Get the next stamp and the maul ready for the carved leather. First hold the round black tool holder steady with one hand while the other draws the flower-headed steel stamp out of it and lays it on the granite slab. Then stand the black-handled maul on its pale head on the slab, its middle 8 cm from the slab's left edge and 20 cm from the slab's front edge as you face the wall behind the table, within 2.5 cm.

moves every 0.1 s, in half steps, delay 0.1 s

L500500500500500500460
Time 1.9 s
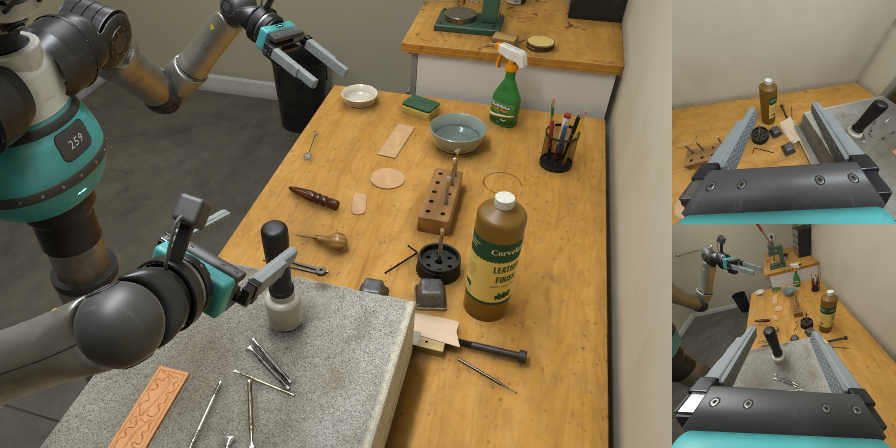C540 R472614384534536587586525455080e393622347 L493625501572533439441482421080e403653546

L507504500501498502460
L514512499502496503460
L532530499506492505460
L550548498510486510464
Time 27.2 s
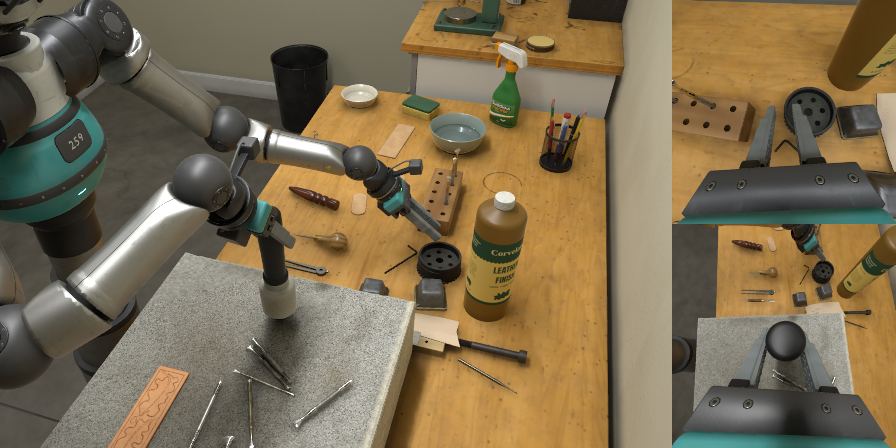C540 R470653428526582551589500455040e407628357 L546712500569572495492501400024e440656511

R474502529500516500500 L446438514e447518546
R479510522503512500500 L442436515e448514547
R487514512501506502500 L444438515e453508544
R495514504 L451446513
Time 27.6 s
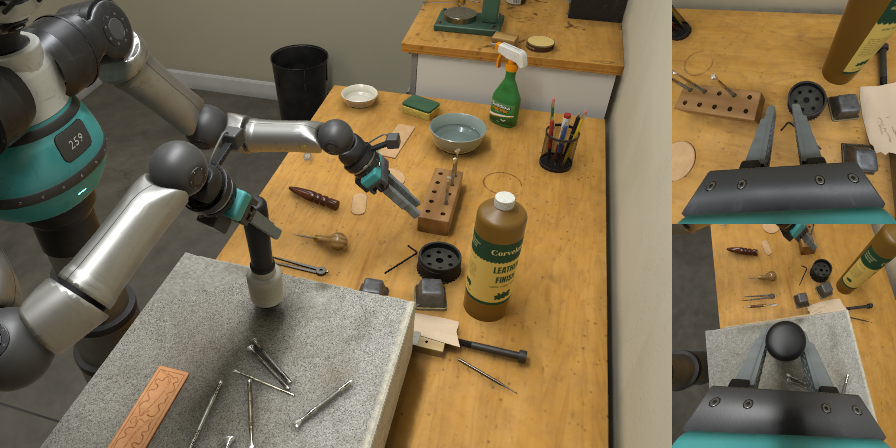C540 R465654434531582549584500446040e406630357 L534699503569572495492501400024e428660521

R498508501 L460454509
R500504500500500500500 L472470505
L484482504
L492492503
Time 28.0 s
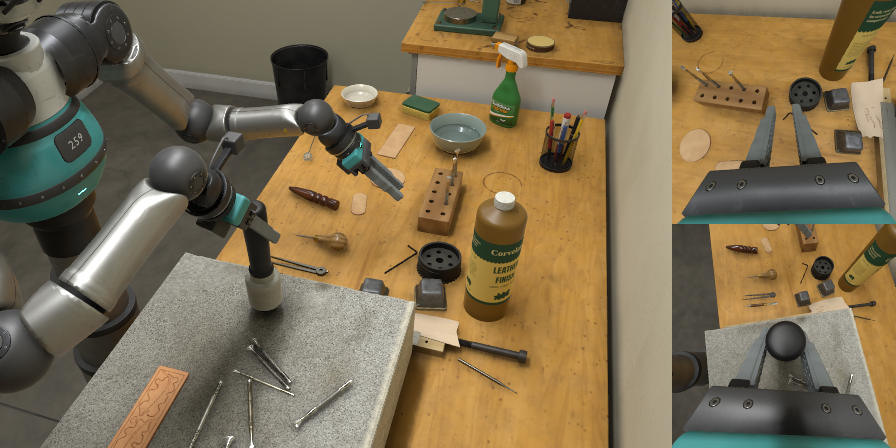C540 R465656434531582548584500446040e405631357 L527691505569572495492501400024e422661528

L498496501
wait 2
R498500501
R498504501
R499508498
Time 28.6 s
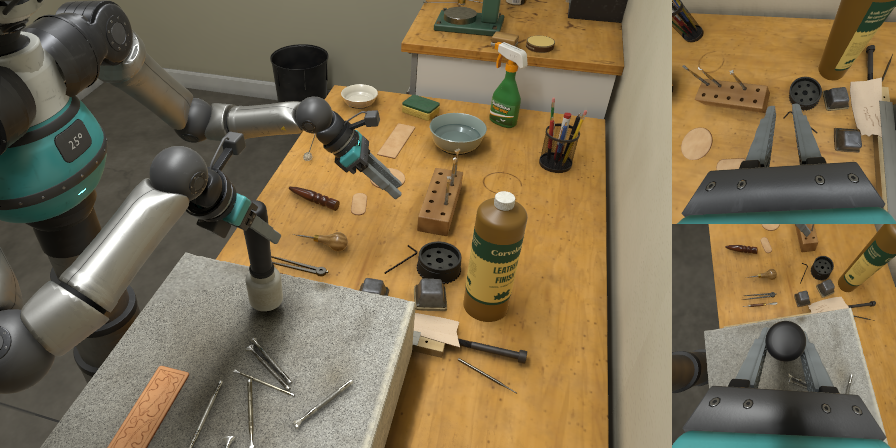C540 R465657434531582548584500446040e405631357 L526690505569572494491500400024e421660528

R499510498
R499510498
R500508500500502500530
hold
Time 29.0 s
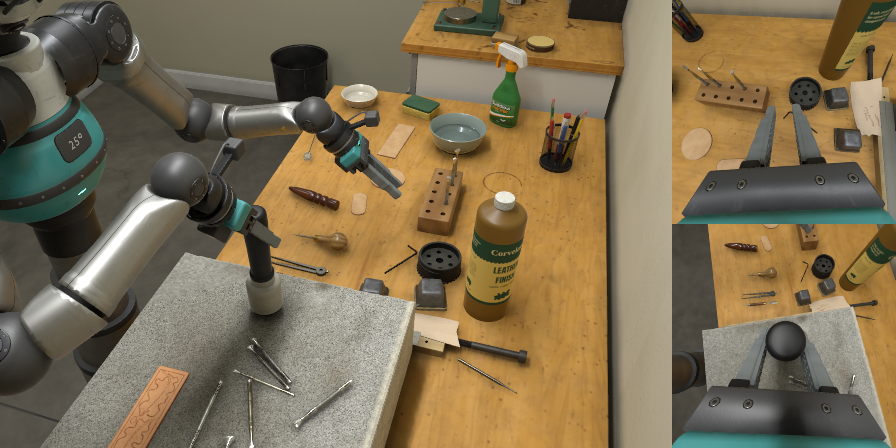C540 R465659434531582548584500446040e404632357 L526690505569572494491500400024e421660528

R500500500500500500500
hold
hold
hold
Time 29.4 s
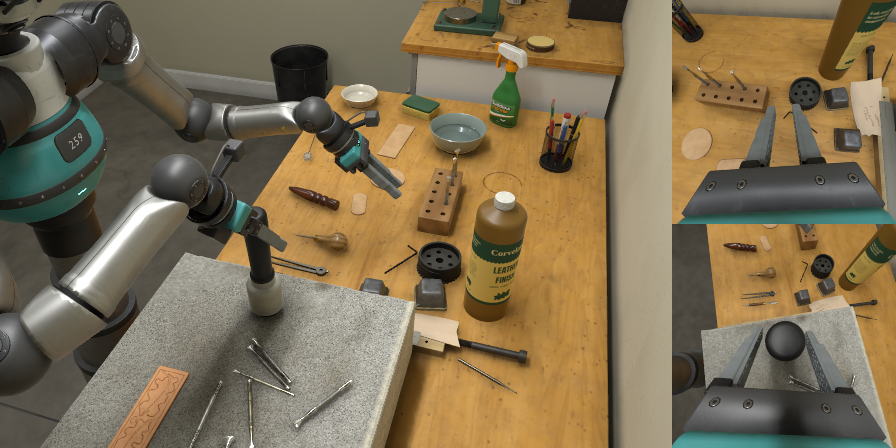C540 R465659434531582548584500446066e404632357 L526690505569572494491500400024e421660528

hold
R498494497
R493484490
R487468482
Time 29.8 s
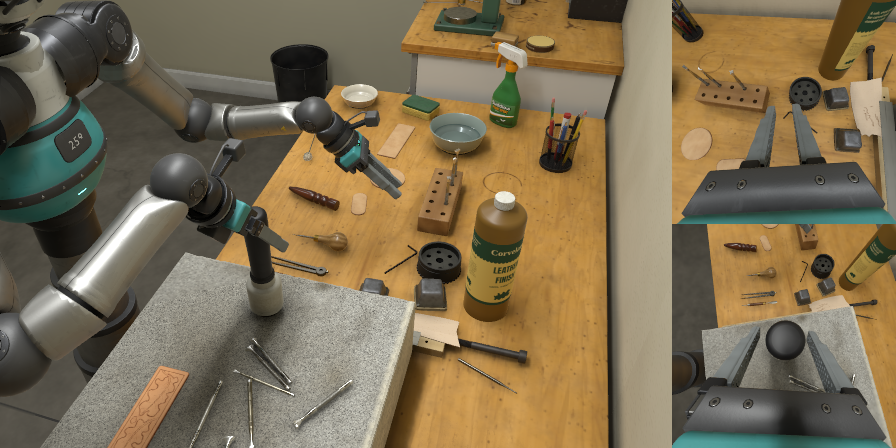C540 R465658433531582548584500446070e404632357 L526690505569572494491500400024e421660528

R482454476
R479442468
R479434464
R490436458
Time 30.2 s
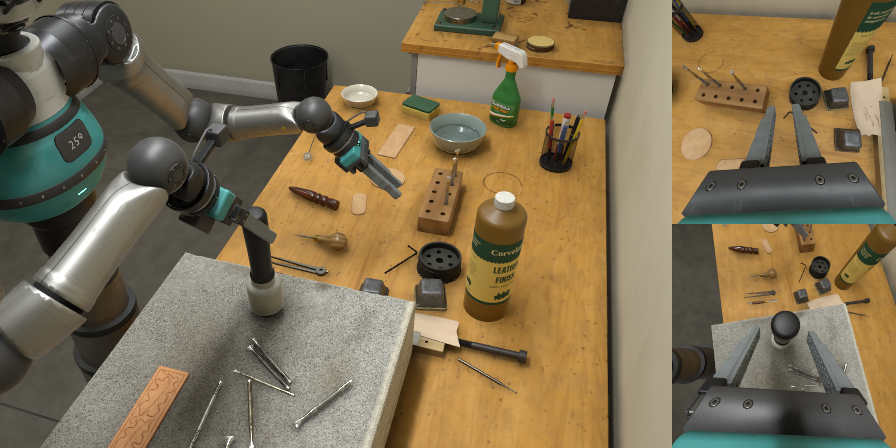C540 R461648427531582548584500445070e402627353 L526690505569572494491500400024e421660528

R503444456
R526458454
R548470453
R557482456
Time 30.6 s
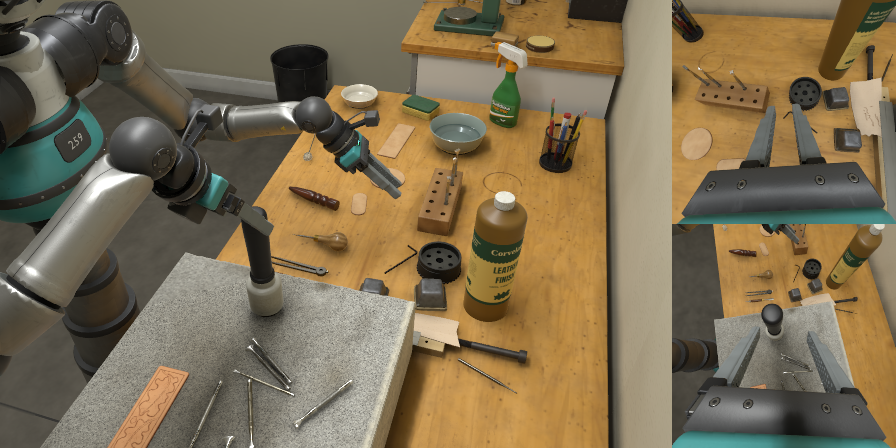C540 R463637418531582548584500446070e400621349 L526690505569572494491500400024e421660528

R556488462
R542494472
R527498483
R513498493
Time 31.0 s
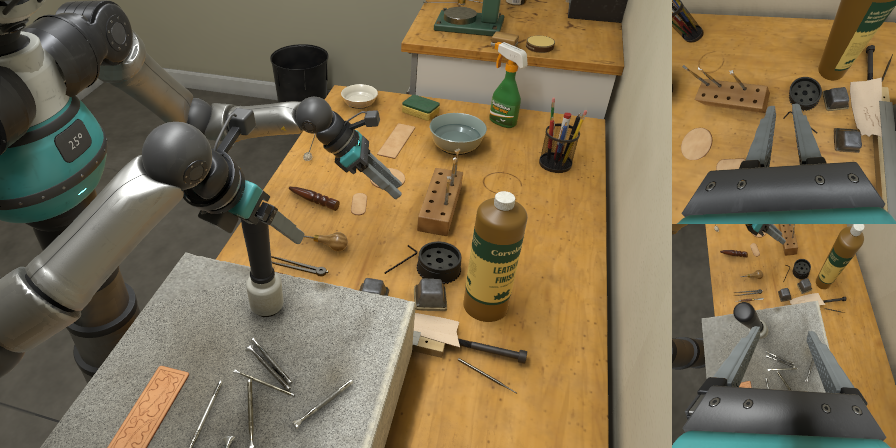C540 R474635411531582548584501446070e404618351 L526690505569572494491500400024e421660528

hold
R500500500
hold
hold
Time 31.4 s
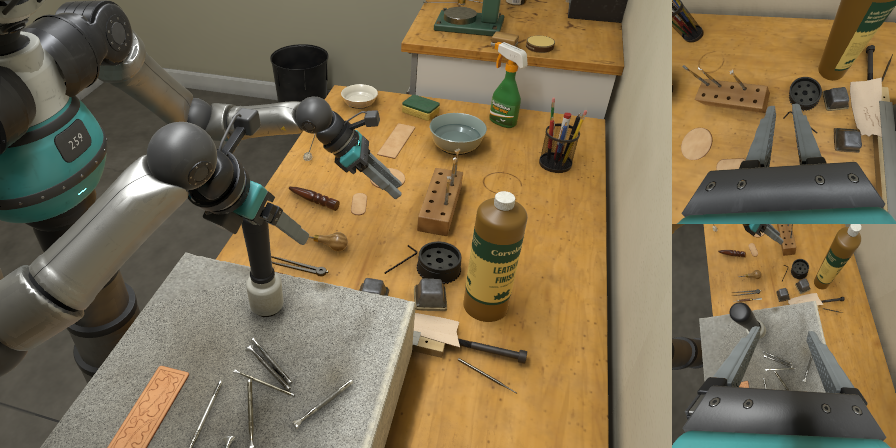C540 R475634410531582548584500446070e405618351 L526690505569572494491500400024e421660528

hold
hold
hold
hold
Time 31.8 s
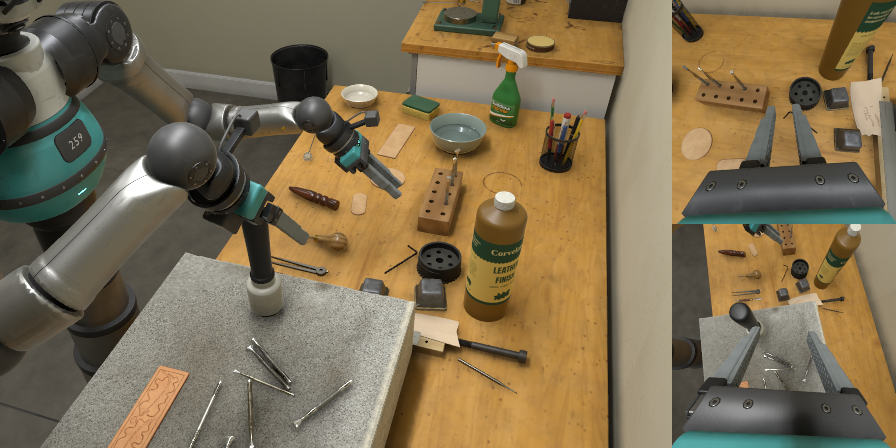C540 R475634410531582548584500446070e405618351 L526690505569572494491500400024e421660528

done
